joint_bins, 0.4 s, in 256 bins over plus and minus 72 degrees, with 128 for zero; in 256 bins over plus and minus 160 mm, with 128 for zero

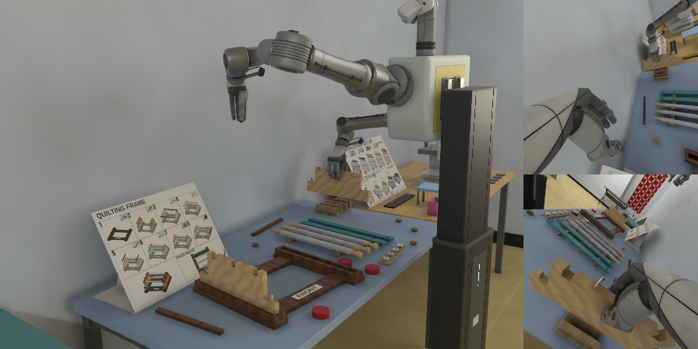R joints 44 46 -47 72 100 -73 -80, 639 -286 170, 0 0 -100, -14 99 0, 13, tips 16 34 134, 26 62 136, 7 63 135, -11 63 132. L joints 42 105 -35 120 113 -51 -11, 534 429 533, 0 0 -100, -76 65 0, 32, tips 15 -27 134, 25 -75 136, 6 -74 135, -12 -75 132. Torso joints 933. Base. Camera -828 1671 739, 70 -68 -22, -70 -71 -3

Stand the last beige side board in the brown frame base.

125 130 123 159 118 139 158 1 128 128 128 128 128 128 128 128 128 128 128 128 128 128 128 128 128 128 128 78 128 128 128 128 128 128 128 128 128 128 128 128 128 128 128 128
